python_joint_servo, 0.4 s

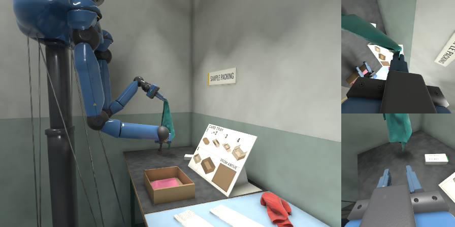R joints -11 0 81 68 -68 -91, 451 50 168, 15 91 -40, 99 -16 0, 40. L joints 22 -6 143 33 -90 64, 481 250 422, 78 -26 -57, 54 -18 82, 3. Torso joints 842. Base. Camera 298 -1180 462, 16 98 -10, 99 -16 -1
right.servo_j([-0.186, -0.006, 1.421, 1.193, -1.190, -1.582])
right.gripper.move(0.040)
left.servo_j([0.390, -0.097, 2.491, 0.572, -1.566, 1.112])
left.gripper.move(0.003)
torso.move(0.842)
base.move(0.000, 0.000, 0.000)

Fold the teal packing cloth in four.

right.servo_j([-0.211, 0.186, 1.173, 1.228, -1.296, -1.685])
right.gripper.move(0.037)
left.servo_j([0.444, -0.079, 2.459, 0.689, -1.597, 1.020])
